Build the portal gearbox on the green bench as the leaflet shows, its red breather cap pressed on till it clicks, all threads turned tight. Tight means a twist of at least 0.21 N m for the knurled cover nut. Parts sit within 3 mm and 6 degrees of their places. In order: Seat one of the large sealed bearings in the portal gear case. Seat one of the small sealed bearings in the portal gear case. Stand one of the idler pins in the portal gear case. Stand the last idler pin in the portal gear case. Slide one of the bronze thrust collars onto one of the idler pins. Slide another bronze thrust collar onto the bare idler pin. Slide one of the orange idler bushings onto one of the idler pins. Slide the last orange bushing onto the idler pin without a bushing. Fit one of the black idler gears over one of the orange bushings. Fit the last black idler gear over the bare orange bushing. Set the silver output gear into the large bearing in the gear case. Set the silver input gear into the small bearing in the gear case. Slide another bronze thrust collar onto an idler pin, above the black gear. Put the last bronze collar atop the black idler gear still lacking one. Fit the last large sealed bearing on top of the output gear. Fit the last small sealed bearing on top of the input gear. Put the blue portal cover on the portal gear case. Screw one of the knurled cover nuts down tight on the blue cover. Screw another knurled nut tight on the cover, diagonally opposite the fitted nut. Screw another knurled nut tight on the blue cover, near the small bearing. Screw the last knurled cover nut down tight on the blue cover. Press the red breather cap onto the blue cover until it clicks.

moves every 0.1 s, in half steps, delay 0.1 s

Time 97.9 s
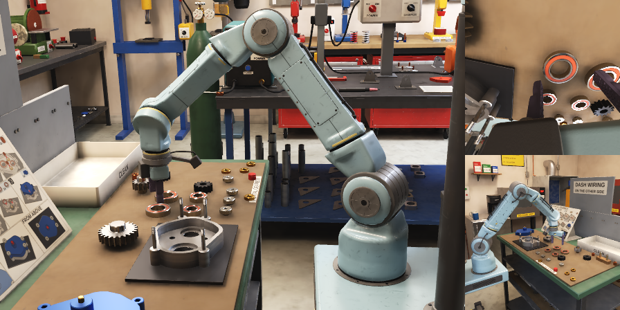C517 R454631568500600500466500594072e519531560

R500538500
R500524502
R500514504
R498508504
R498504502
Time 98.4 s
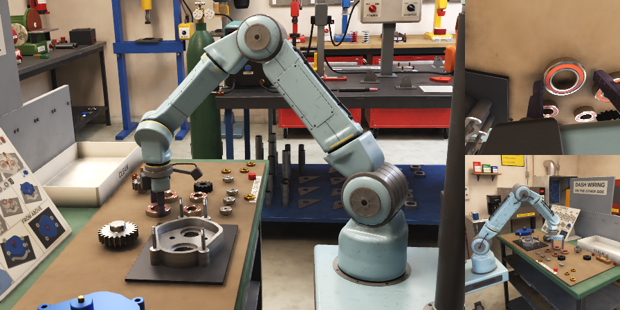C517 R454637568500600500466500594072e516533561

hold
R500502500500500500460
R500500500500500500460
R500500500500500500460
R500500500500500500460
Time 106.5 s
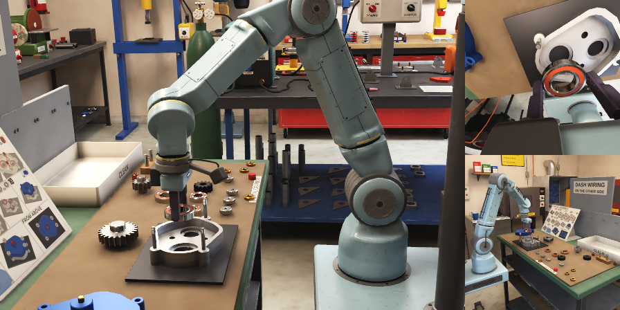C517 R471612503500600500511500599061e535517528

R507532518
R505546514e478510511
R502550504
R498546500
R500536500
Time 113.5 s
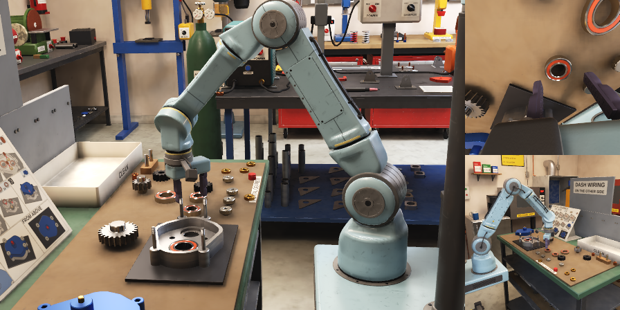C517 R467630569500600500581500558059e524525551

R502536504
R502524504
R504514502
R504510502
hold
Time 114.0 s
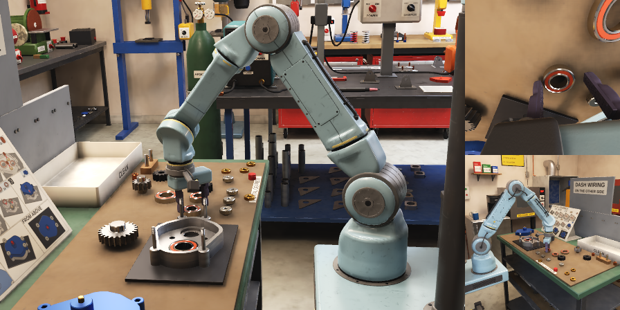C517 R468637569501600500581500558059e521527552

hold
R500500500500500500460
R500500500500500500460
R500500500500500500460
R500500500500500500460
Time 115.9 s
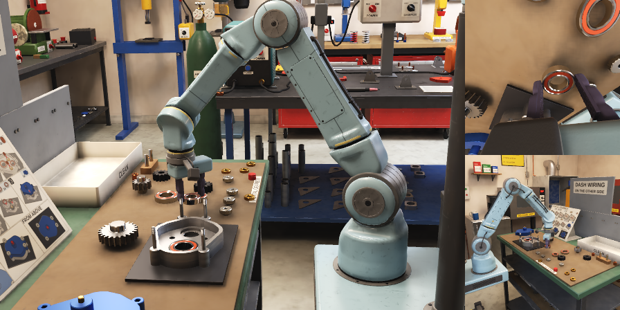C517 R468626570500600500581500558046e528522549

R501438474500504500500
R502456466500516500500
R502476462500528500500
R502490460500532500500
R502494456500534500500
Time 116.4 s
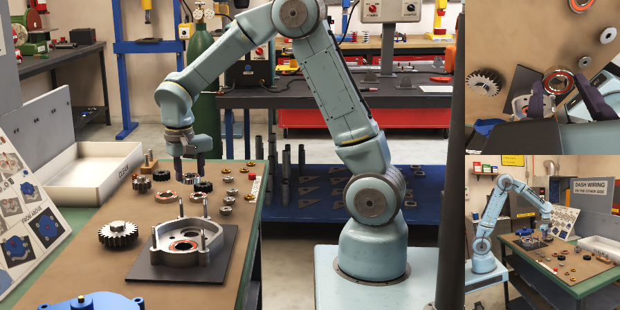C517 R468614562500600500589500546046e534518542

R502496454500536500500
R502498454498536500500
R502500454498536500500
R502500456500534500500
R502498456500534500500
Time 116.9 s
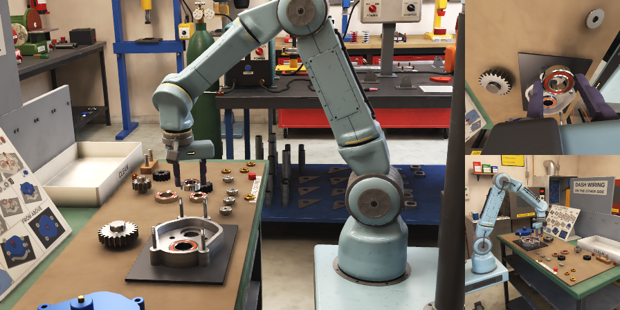C517 R469613549500600500599500513046e536517536

R502498454500536500500
R502502456500534500500
R502508458500530500500
R502528464498522500500
R501548472
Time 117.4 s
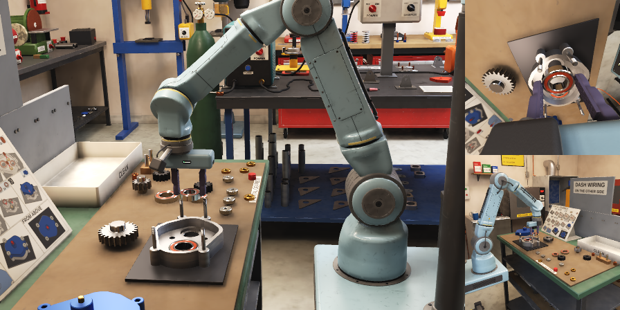C517 R469615537500600500598500482046e535517531

R499554486500502500500
R500548496
R500534500
R500520500
R502508500
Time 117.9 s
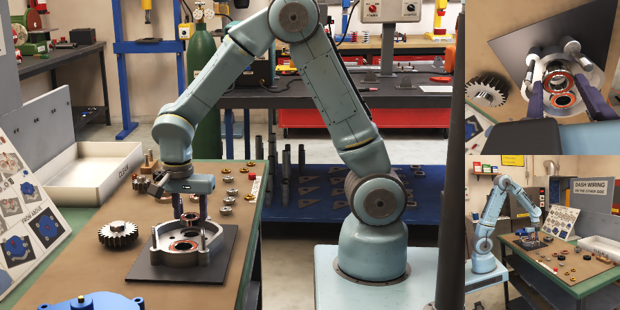C517 R469627535500600500598500480046e529520531

hold
R500500500
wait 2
R498502498
R498506496
R498510496
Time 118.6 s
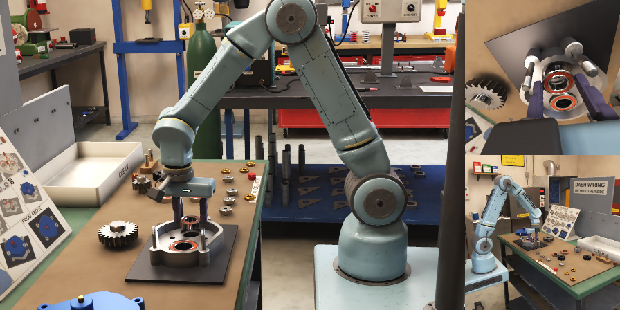C517 R469628534500600500598500480046e528520531

R500510498
R500510500
R500508500e494504508
R500508500
R500510500
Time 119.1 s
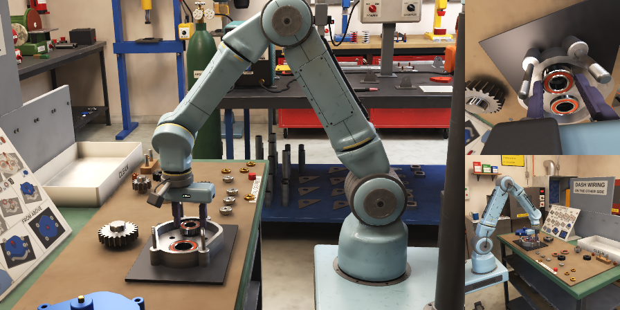C517 R469631534500600500598500480046e526521532

R500510500
R500510500
R500510500
R500510500
R500500500
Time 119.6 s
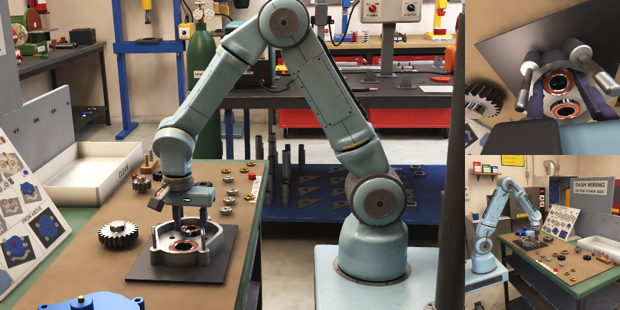C517 R469633534500600500598500480046e525522532

hold
hold
hold
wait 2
R500500498500500500510
R500500498500500500506
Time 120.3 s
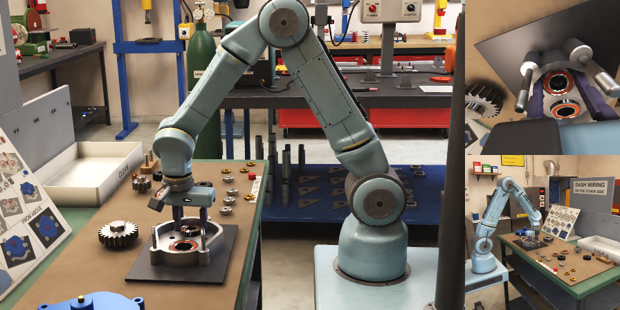C517 R469633534500600500598500480047e525522532

hold
hold
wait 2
R498492500
R496480500
R498456500
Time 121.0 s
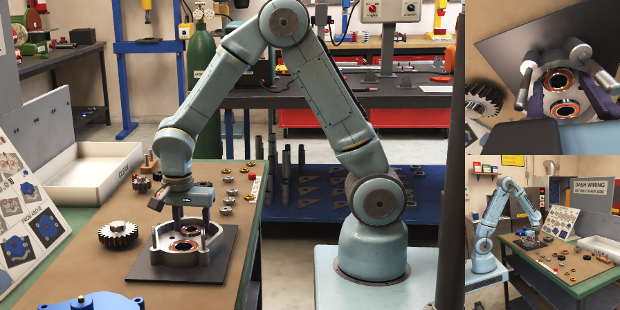C517 R469631534500600500598500480052e526521532

R500436502
R502424502
R500424500
R500424500
R500424500
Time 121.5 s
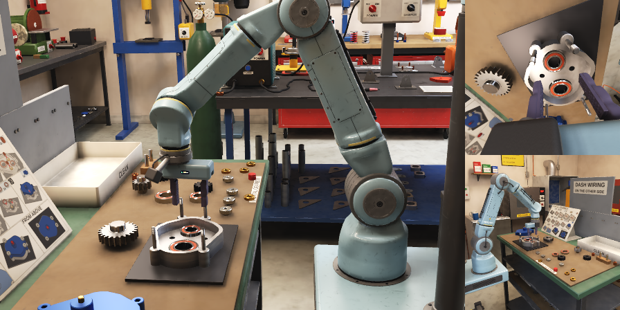C517 R469613534500600500598500480052e538516531

R500424500
R500424500
R500426500
R498426502
R490428508
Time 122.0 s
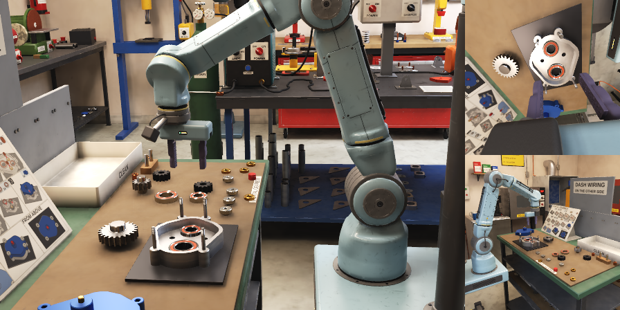C517 R469592534500600500598500480052e546513530

R481440521500496500472
R462476544500484500500
R445512565500472500500
R435538573500464500500
R435548573500462500500
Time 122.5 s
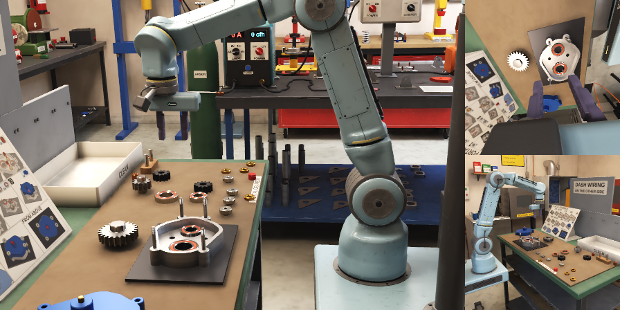C517 R459585545500600500600500494025e536517534

R435550573502462500500
R435550573502462500500
R435550575500460500500
R435550575500460502500
R437550571500462502500
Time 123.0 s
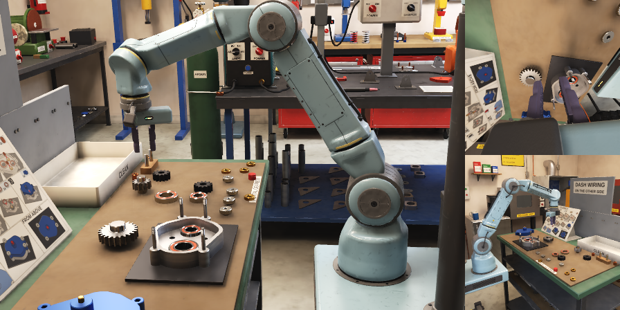C517 R442598565501600500595499531024e516528546

R437550571502464500500e439562557
R439550571502466500500e441566555
R447550563500470502500
R466552538500482502500
R485554517
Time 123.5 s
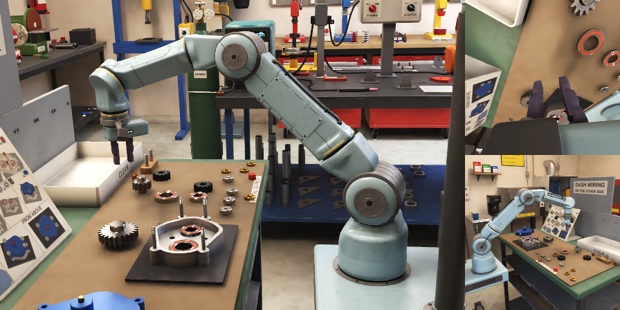C517 R426611583501600500581500559024e502545558

R494540504
R498524500
hold
R500502498
hold
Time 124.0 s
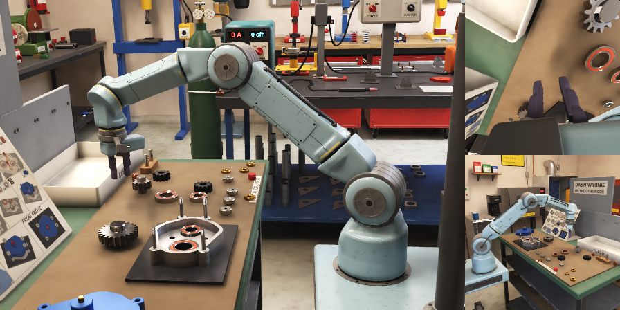C517 R425619584500600500581500559024e500547559

R500500500
hold
B500494500
B500483500
B500470500
B500459500
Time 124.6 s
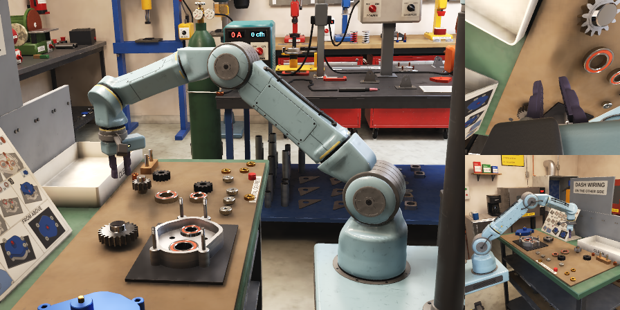C517 R426619588500600500581500559024e501547566

B500451499
B500444499
B500440500
B500439500
B500439500
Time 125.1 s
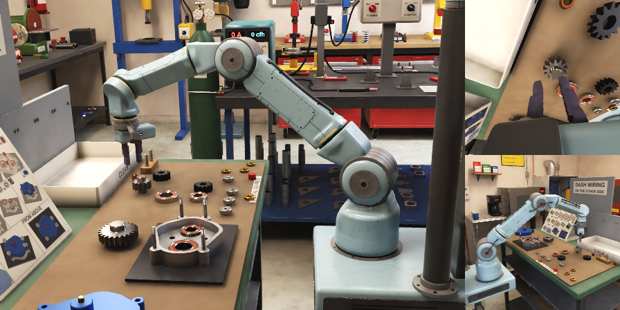C517 R429619618500600500581500559024e505547596

B500442499
B499447499
B499455500
B501466500
B501476500
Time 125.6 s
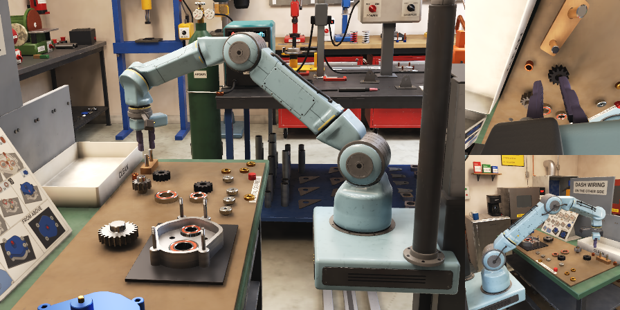C517 R433619647500600500581500559024e508547623

B499488500
hold
hold
hold
hold
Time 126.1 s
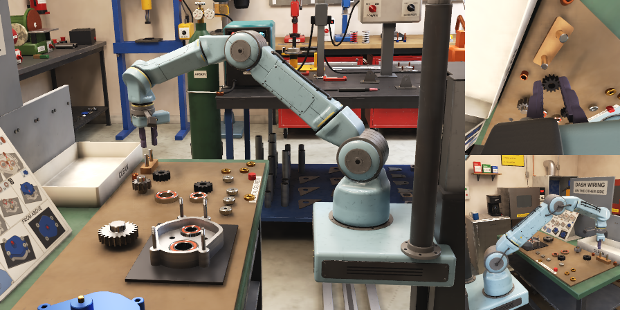C517 R434619651500600500581500559024e509547626

hold
hold
R494506506
R490512510
R490516510
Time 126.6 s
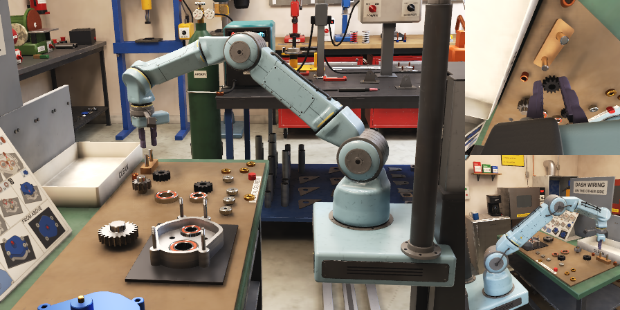C517 R433620652500600500581500559024e508548627

R492516508
R492514506
R496516504
R500520502
R502522500
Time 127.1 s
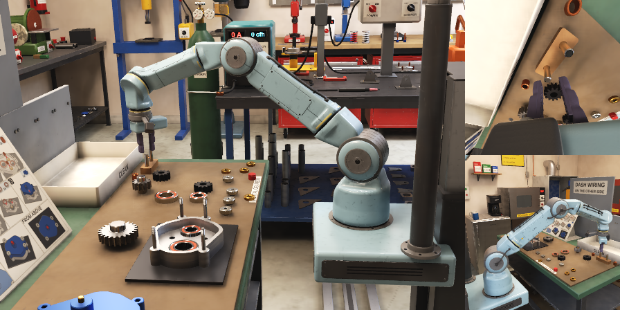C517 R431625654500600500581500559024e506551628

R500522500
R500522500
R502516502
R504510502
R502504502
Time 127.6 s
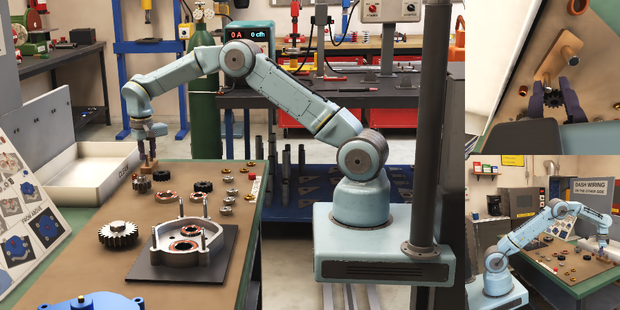C517 R432630654500600500581500559024e505552629

hold
R500500500500500500476
hold
hold
hold
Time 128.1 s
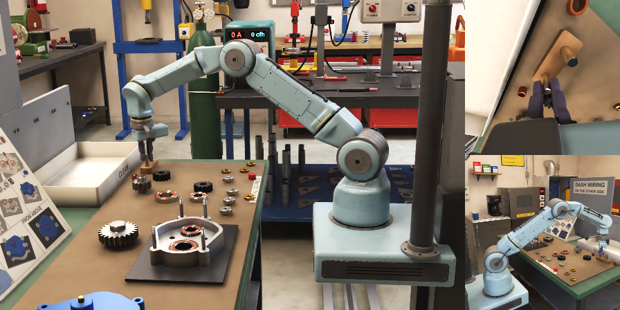C517 R432630654500600500581500559011e505552629

hold
hold
R500472500
R502444496
R505432482
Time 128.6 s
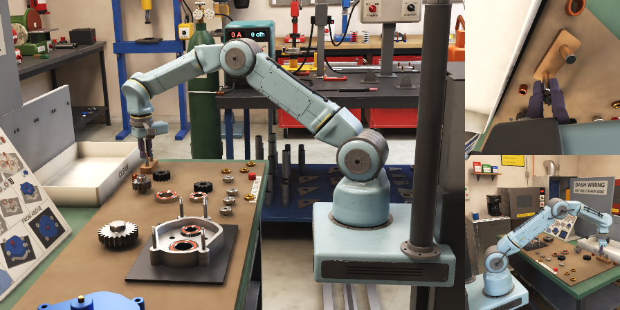C517 R432624654500600500581500559011e506550628

R508442466
R515458441500494500500
R522476419500488500500
R524490407500482500500
R525496399500480498500
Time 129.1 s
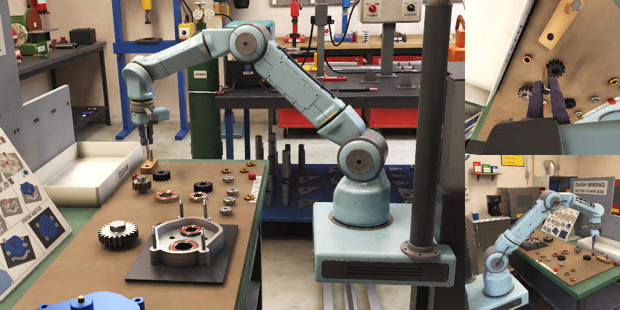C517 R437614636500600500576500565011e513539618

R527500397500480498500
R525500395500480500500
R527498395500480500500
R527498395500480500500
R527498395500478500500e519482469
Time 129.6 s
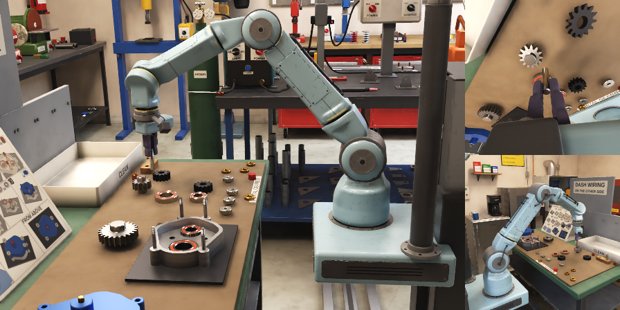C517 R444614607500600501562500579011e519531606

R527500399500480500500e515486471
R527500397498480500500e512486463
R527498393498478498500e510488459
R525498397500478500500e508492462
R527500397500480500500
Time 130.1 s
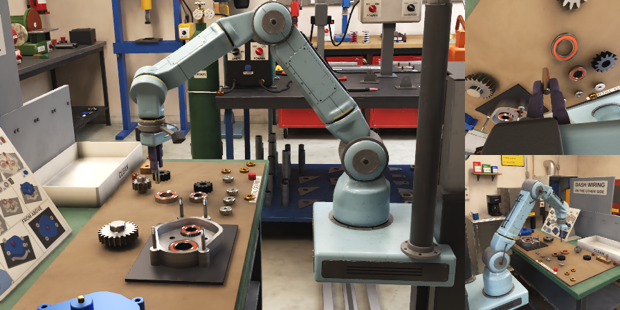C517 R451614579500600500544500590011e523527596

R527498397500480500500
R527498395500480500500
R527500397500480500500
R527500397500480500500
R525498397500480500500
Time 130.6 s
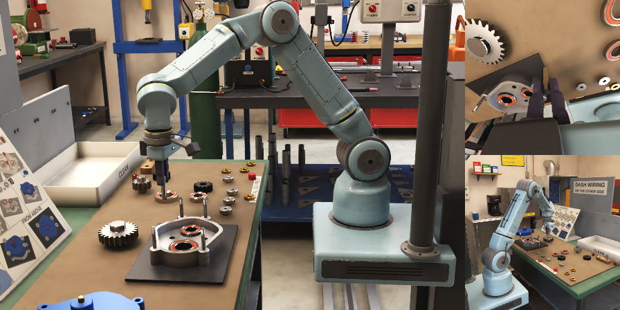C517 R459613550500600501527500596011e524527585

R525500397498480500500
R525502401498482500500
R524506411500484500500
R515524441500490500500
R507542476
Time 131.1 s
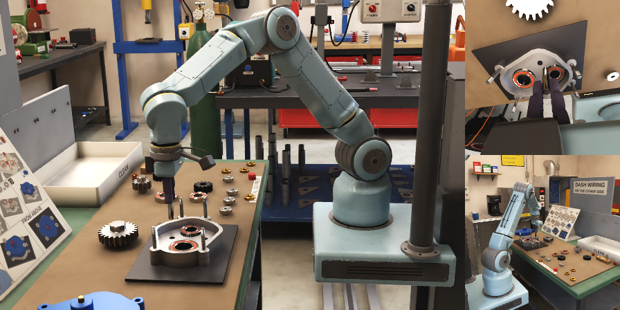C517 R465616526500600500512500599011e522531574

R500538496
R500522500
hold
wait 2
R498502502
R496506502
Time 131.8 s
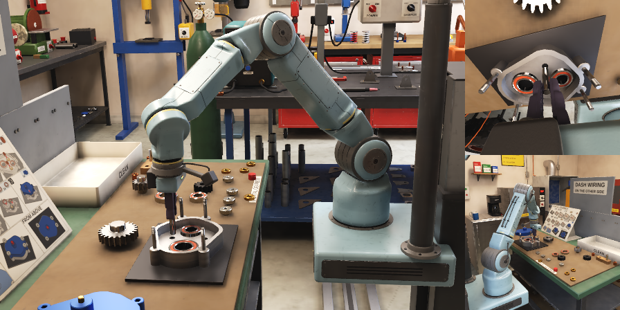C517 R465621526500600500512500599011e520533573

R496510502
R498510502
R500510500
R502510500
R502510500
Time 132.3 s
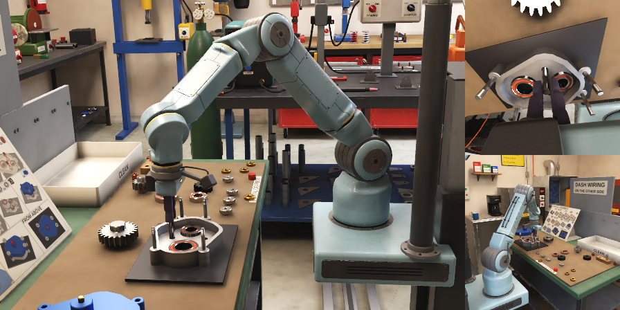C517 R465624526500600500512500599011e519534573

R500510500
R500512500
R500510500
R500508500
R500508502
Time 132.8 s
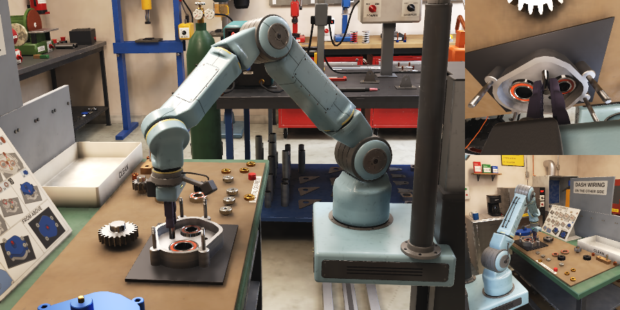C517 R465627526500600500512500599011e518535572

R500508502
hold
R500500500
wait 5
R500500500500500500510
R500500500500500500506
hold
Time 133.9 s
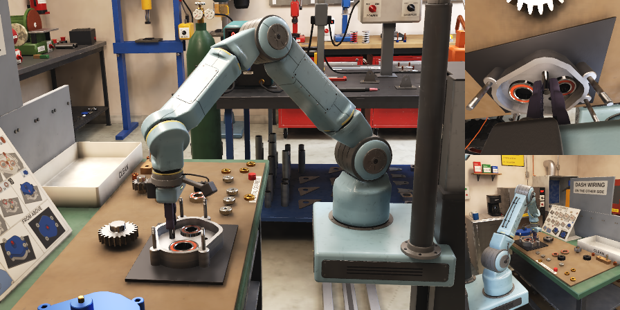C517 R465627526500600500512500599013e518535572

hold
hold
hold
R500492498
R500480498
R500458498
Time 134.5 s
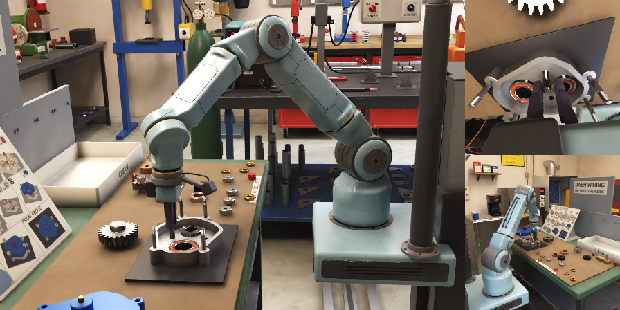C517 R465625526500600500512500599017e519534572

R500440500
R502430500
R500426500
R500428500
R500426500
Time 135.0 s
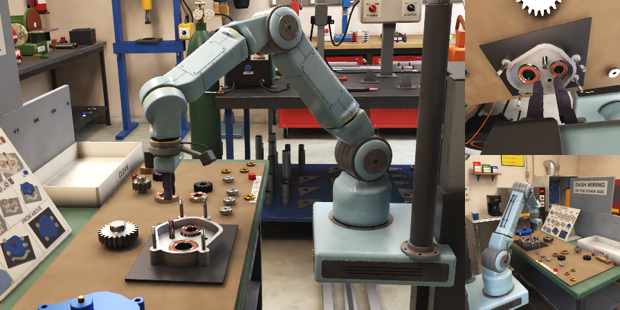C517 R464606525500600500512500599017e525529574

R500428500
R500428500
R500428502
R500428506
R495436522
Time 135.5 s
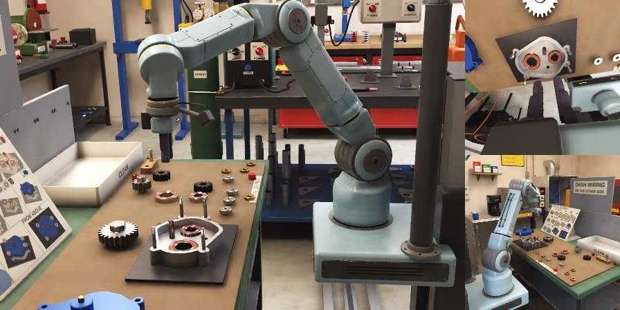C517 R464586526500600500512500599017e530526575

R490452545500500500507
R483480571
R480504591
R477520601
R477524603502500500500
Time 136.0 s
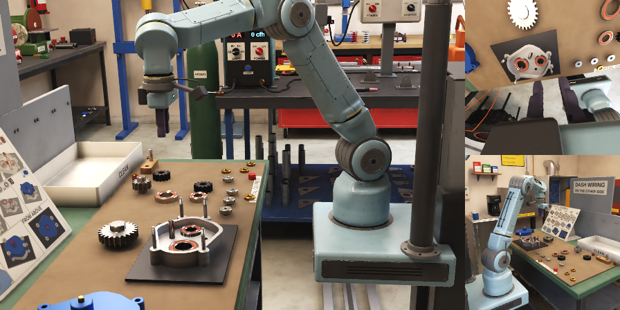C517 R460582546500600500512500599024e532523584

R479526601
R479524599
R479524603
R479524601
R477524601
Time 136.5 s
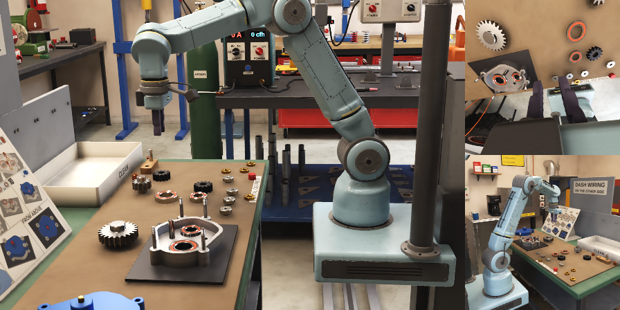C517 R454589574500600500511500599024e532522594

R477524603
R479526601e482512545
R479526601
R477524603
R477524603
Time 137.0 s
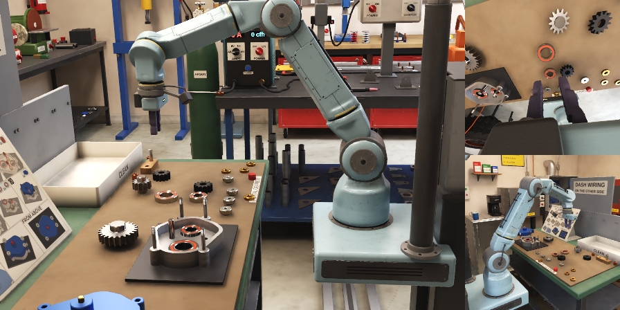C517 R448596602500600500511500599024e527525605

R479524601
R479526601
R477524601
R477524603
R479524601
